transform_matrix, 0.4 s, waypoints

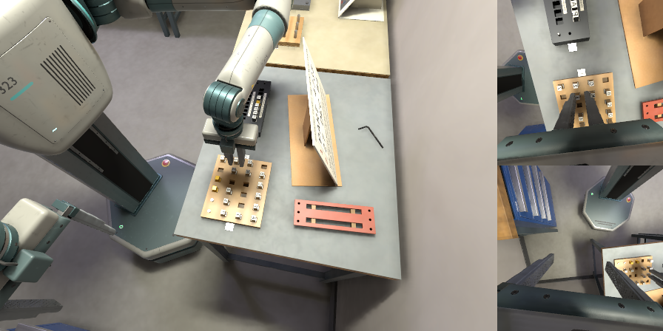R 393 -261 1074, 0 0 -100, 0 100 0, 128. L 480 123 872, 0 0 -100, 97 26 0, 22. Base. Camera 701 -162 1540, -24 38 -89, 89 44 -5
right matrix: -1.000 0.000 -0.002 0.393 0.000 1.000 -0.001 -0.261 0.002 -0.001 -1.000 1.074; gripper: 0.128
left matrix: -0.258 0.966 -0.002 0.480 0.966 0.258 0.002 0.123 0.002 -0.001 -1.000 0.872; gripper: 0.022
base: 0.000 0.000 0.000

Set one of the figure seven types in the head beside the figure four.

right matrix: -1.000 0.000 -0.002 0.393 0.000 1.000 0.000 -0.262 0.002 0.000 -1.000 1.073
left matrix: -0.258 0.966 0.001 0.507 0.966 0.258 -0.003 -0.017 -0.003 0.001 -1.000 0.865
